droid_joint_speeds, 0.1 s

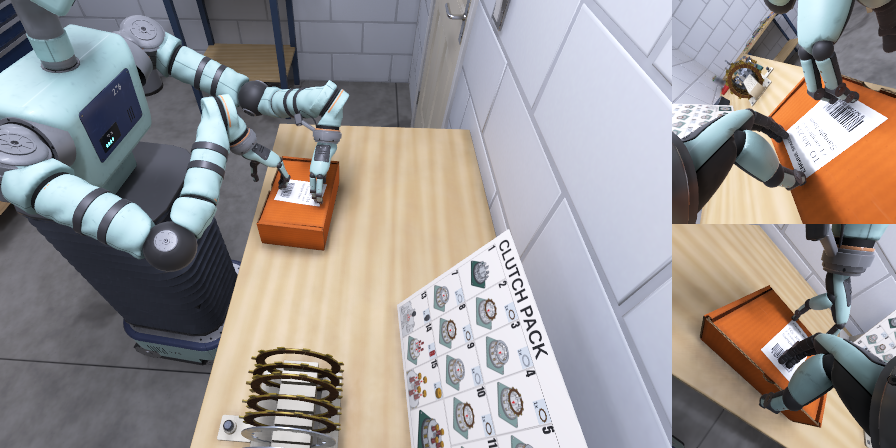R joints 71 26 -52 114 97 -141 135, 443 -1 101, -14 0 -99, 99 1 -14, 49, tips 12 8 105, 17 68 106, 3 72 105. L joints 69 13 -20 65 101 -111 -12, 570 -1 93, 0 0 -100, -1 100 0, 51, tips 9 -9 105, 17 -70 106, 4 -76 107. Torso joints 230. Base. Camera 726 -635 745, -12 63 -77, 99 17 -1

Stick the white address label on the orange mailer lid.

[0.08, 0.37, 0.24, 0.33, 0.31, -0.04, -0.16, 0.35, 0.000, 0.000, 0.000, 0.000, 0.005, -0.009, 0.000, 0.000, 0.000, -0.06, 0.27, -0.01, 0.56, 0.34, -0.26, 0.57, 0.28, 0.022, -0.013, 0.001, 0.000, 0.000, 0.000, -0.001, 0.052, -0.003, 0.009, 0.000, 0.000, 0.00]
